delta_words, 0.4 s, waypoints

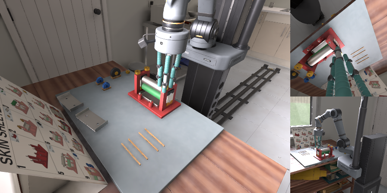R 84 318 500, -1 100 0, 75 1 -66, 34. Base. Camera 467, 2 60 80, 100 -3 0

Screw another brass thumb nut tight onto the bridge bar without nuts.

R right 0 ccw 31
